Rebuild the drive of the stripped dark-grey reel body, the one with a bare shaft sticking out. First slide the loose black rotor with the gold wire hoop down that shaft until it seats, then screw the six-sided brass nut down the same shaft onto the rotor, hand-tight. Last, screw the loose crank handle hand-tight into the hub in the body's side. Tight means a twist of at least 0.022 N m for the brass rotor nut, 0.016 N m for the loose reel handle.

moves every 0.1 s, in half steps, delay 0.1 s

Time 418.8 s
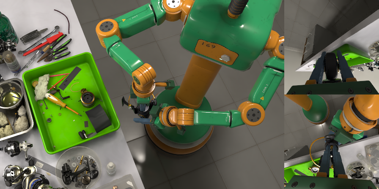C567 R523777354506600498512497401007e493729397 L518800355439574528458500409032e606748340

R502500502494378502500
R502500502494376502500
R502498502494378502500
R504498502494378502500
R504500502494378502500
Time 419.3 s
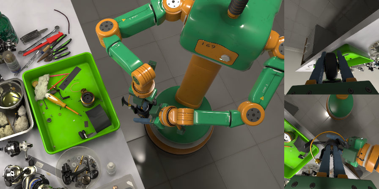C567 R523777354507600498594493468007e493729397 L518800355439574528458500409032e606748340

R502500502494386502500
R502504502496428502500
R504510502498472500500
hold
hold
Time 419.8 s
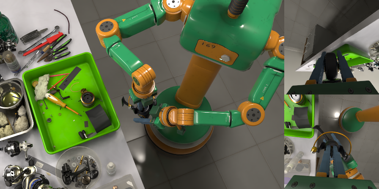C567 R523778354507600499590494543007e493730397 L518800355439574528458500409032e606748340

hold
hold
R502502502500506500500
R502502502502542500500
R504502502504586500500
R504502500506610500500
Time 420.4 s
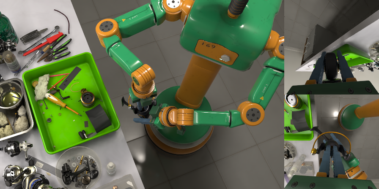C567 R523778354507600498597494525007e493730397 L518800356439574529458500409032e606748340

R504502500506616498500
R502502502506616498500
R502502502506616498500
R502502502506616498500
R504502502506616500500
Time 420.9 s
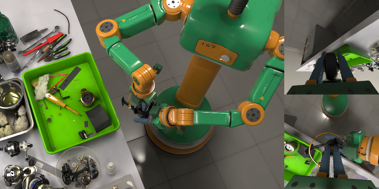C567 R523778354507600498571494430007e493730397 L518800356439574529458500409032e606748340

R504502502508616499500
R502502502506616498500
R502502502506616498500
R502502502506618498500
R502502502506618498500
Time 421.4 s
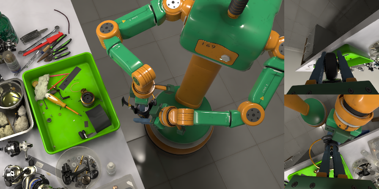C567 R523778354507600498465501406007e494731397 L518800356439574528458500409032e606748340

R504502502506616500500
R504502502506616500500
R504502502506616498500
R504502502506616498500
R502502502508616497500
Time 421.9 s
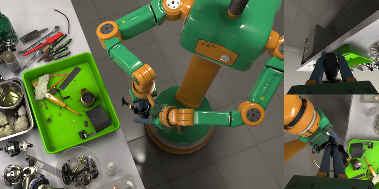C567 R523778354507600498404506473007e494732397 L518800355439574528458500409032e606748340

R502502502506616498500
R504502502506616500500
R504502502506616500500
R504502502508616499500
R502502502508616499500
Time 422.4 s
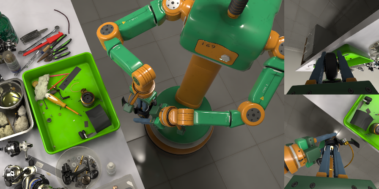C567 R523778354507600498428506569008e494733397 L518800355439574528458500409032e606748340

R502502502506616500500
R502502502506616500500
R504502504506616498500
R504502502506616498500
R502502502508612497500
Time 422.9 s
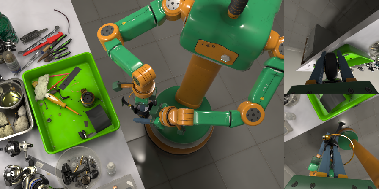C567 R523778354507600498523501597007e494735396 L518800356439574528458500409032e606748340

R502502502506576500500
hold
hold
R504502504500502500500
hold
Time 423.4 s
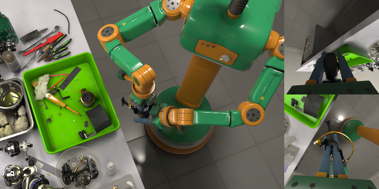C567 R523778354506600498562498579007e495735396 L518800356439574528458500409032e606748340

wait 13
R500498504
R500494504500492500500e496486500
R500494502498452500500e492472503
R502496502496406502500
R504498502494384502500
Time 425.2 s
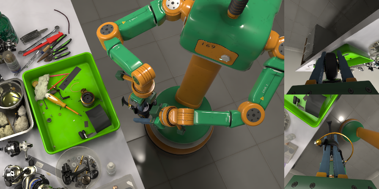C567 R522778354507600498550498586007e494732397 L518799355439574528458500409032e606748340

R504500502494378502500
R502498502492378503500
R502498502492378503500
R502498502494378502500
R502500502494378502500
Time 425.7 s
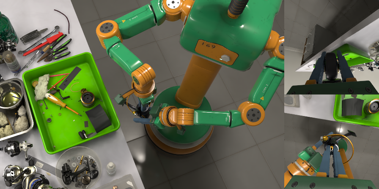C567 R523778354506600498447505584008e493731397 L518800355439574528458500409032e606748340

R502500502492376501500
R502500504492376501500
R502498504494378502500
R502498502494378502500
R504500500492378503500
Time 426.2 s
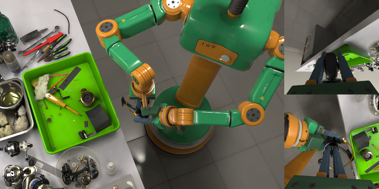C567 R522778354507600499401506488007e493731397 L518800355439574528458500409032e606748340

R504500502492378503500
R502500502494378502500
R502498502494378502500
R504498502494378502500
R504500502494376502500
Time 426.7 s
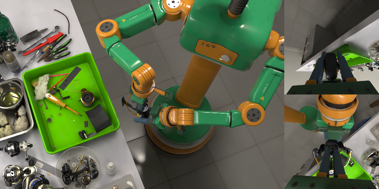C567 R522778354506600498467500406007e493730397 L518800355439574528458500409032e606748340

R504500502494376500500
R502500502494378500500
R502498502494378502500
R502498502494378502500
R502500502492378503500
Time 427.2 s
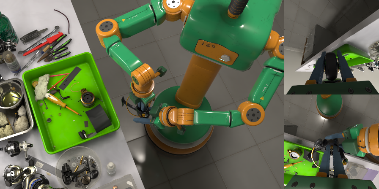C567 R523778354507600498570494429007e493730397 L518800355439574528458500409032e606748340

R502500502492378503500
R502500502494378504500
R504500502494386502500
R504504502496426502500
R502508502
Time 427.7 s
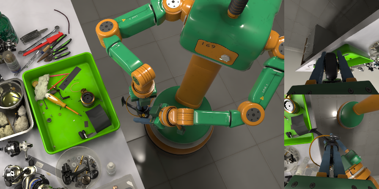C567 R523778354507600499595494530007e493730397 L518800355439574528458500409032e606748340

hold
hold
hold
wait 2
R504502500500522500500
R504504500502564500500
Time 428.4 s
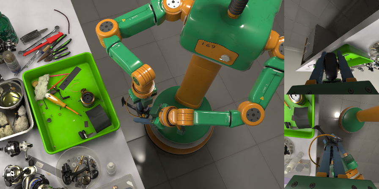C567 R523779354506600499590495542007e493730397 L518800355439574529458500409032e606748340

R504504502506600498500
R502504502506614498500
R502504502506616498500
R502506502506616500500
R504504502506616498500
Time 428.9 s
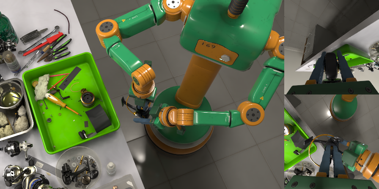C567 R523779354507600498589493454008e493731397 L518800356439574528458500409032e606748341

R504504502506616498500
R502504502508618497500
R502506502508616499500
R502506502506616500500
R504506502506616498500
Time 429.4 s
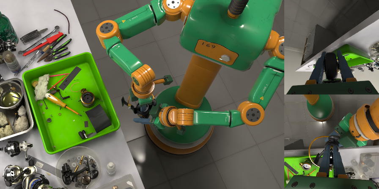C567 R523779354507600499515498401008e494732397 L518800356439574529458500409032e606748341

R504504502506616498500
R502504502506616498500
R502506502506616500500
R502506502508616499500
R504504502508616497500
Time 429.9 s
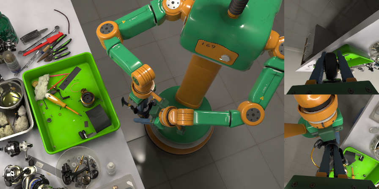C567 R523779354507600498423504437008e494733397 L518800356439574528458500409032e606748341

R504506502506616498500
R504506504506616500500
R502504504506616500500
R504504502506602500500
R504506502504574500500
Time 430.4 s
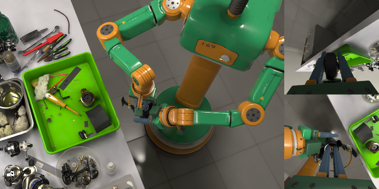C567 R523779354507600498406507534008e494734397 L518800356439574528458500409032e606748341

R504506502504552500500
R502498502500478500500 L502498502
hold
hold
hold
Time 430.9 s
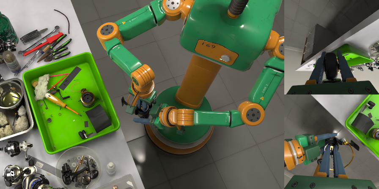C567 R523779354507600498414507551007e494734397 L518800356439574529458500409032e606748341

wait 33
R502500502
R504504502
R504506502
R504506502
R504506502500504500500
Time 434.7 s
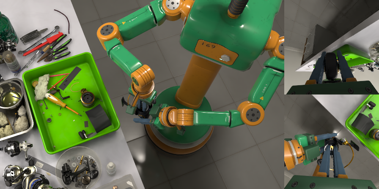C567 R523779354507600498414507551007e494734397 L518800356439574529458500409032e606748341

R504506502500518500500
R504504502502532500500
R504504502502538500500
R504506500502538500500
R504506500502538500500
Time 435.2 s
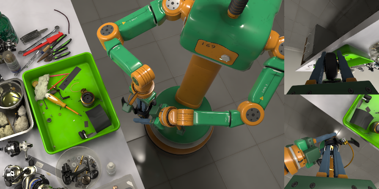C567 R523779354507600498426507566007e494735397 L518800356439574529458500409032e606749341

R504504502502538500500
R504504502502540500500
R504506502502540500500
R504506502504538500500
R502506502504538500500
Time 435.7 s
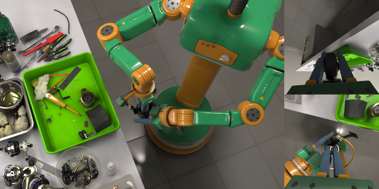C567 R523779354507600498453505588007e494735397 L518801356439574529458500409032e606749341

R504506502502540500500
R504506502502540500500
R504506502502538498500
R504506502502538498500
R504506502502538500500
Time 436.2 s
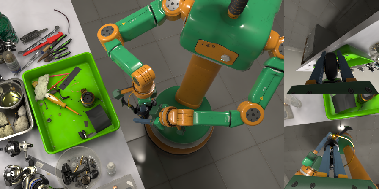C567 R523779354507600498485503599008e494736397 L518801356439574529458500409032e606749341

R504506500504538500500
R504506500504540500500
R504506502502540500500
R504504502502538500500
R504506502502538498500
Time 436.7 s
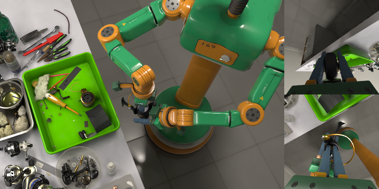C567 R523779354506600498520501598007e495736397 L518801356439574529458500409032e606748341

R504506502502538498500
R504506502502538500500
R504506502504540500500
R504506502504534500500
R504506502502520500500
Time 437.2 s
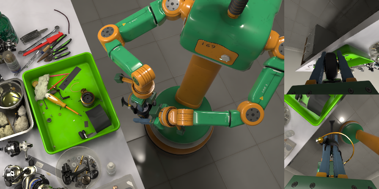C567 R523779354507600498552498585007e495737396 L518801356439574529458500409032e606748341

hold
hold
hold
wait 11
R502496502
R502490502500492500500e494486502
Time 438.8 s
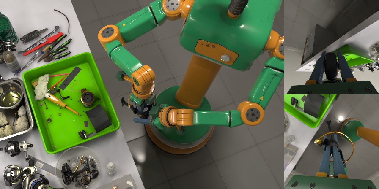C567 R523779354506600498560498580007e495737396 L518800356439574529458500409032e606748341

R502492502496452500500e488462505
R502494502494408502500e488460505
R502496502494384502500
R502498500492380503500
R502500502492378501500
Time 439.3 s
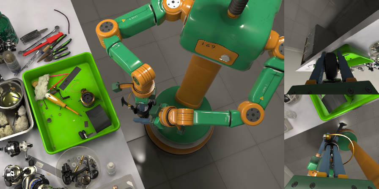C567 R523778354507600498497502600007e493730397 L518800356439574528458500409032e606748341

R502500502492378503500
R504498502492380503500
R504498502492380503500
R502500500494380502500
R502500500494380502500
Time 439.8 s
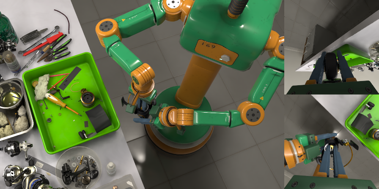C567 R523778354507600498410507542007e493730397 L518800356439574528458500409032e606748341

R502500502492378503500
R502498502492378503500
R502498502492380503500
R504500502492380503500
R504500502492380503500
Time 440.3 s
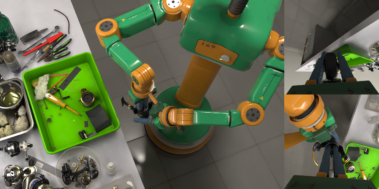C567 R522778354507600498422504438007e493730397 L518800356439574528458500409032e605748341

R502500502494380502500
R502498502494380502500
R502500502494386502500
R504506500496428502500
R504512502498472502500
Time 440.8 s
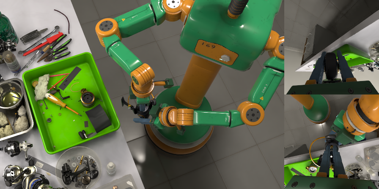C567 R522778354507600498515497401007e493730398 L518800356439574528458500409032e606748341

R504510502
hold
hold
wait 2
R504506502502516500500
R504506502504544498500
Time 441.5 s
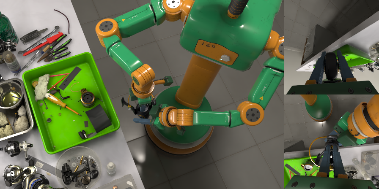C567 R522779354506600498520496402007e493730398 L518801356439574529458500409032e606749341

R504504502504568498500
R502504502504576500500
R502506502504578500500
R504506502504578498500
R504504502504578498500
